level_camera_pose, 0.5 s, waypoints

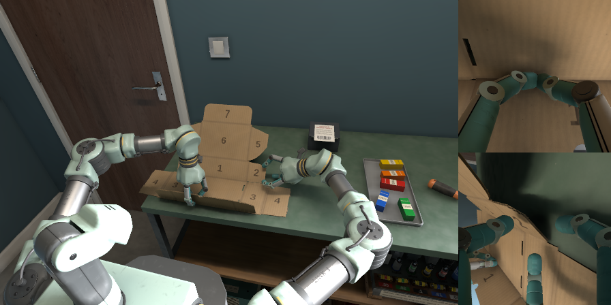R 83 721 792, -67 56 49, 28 80 -53, 51, tips 0 -34 147, 29 17 147, -29 17 147. L -187 742 707, -3 99 -15, 96 7 26, 3, tips 0 9 146, 7 0 146, -11 -7 146. Base. Camera 1580, -5 61 79, 100 9 0
R521680448433556549528580447051t500500500i500500500m500500500 L453685427497599485596507526003t500500500i500500500m500500500 B500500500

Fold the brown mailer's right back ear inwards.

R510680447433556549526580446051t500501500i501500500 L453688426496599483596508526000t500488494i483506491m512508493
